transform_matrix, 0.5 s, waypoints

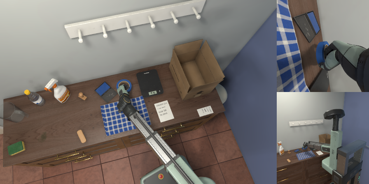R 860 21 890, 15 -60 -79, 97 24 0, 12, tips 16 34 124, 21 60 125, 4 60 125, -12 56 120. Camera 339 214 2218, 33 -18 -93, -48 -88 0
matrix: -0.186 0.971 0.150 0.860 0.765 0.239 -0.598 0.021 -0.617 0.003 -0.787 0.890; gripper: 0.012; thumb: 0.016 0.034 0.124; index: 0.021 0.060 0.125; middle: 0.004 0.060 0.125; ring: -0.012 0.056 0.120

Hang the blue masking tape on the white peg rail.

matrix: -0.172 0.973 0.154 0.857 0.768 0.231 -0.597 0.020 -0.617 0.016 -0.787 0.905; gripper: 0.000; thumb: 0.019 0.067 0.109; index: 0.020 0.043 0.118; middle: 0.005 0.047 0.120; ring: -0.012 0.054 0.119
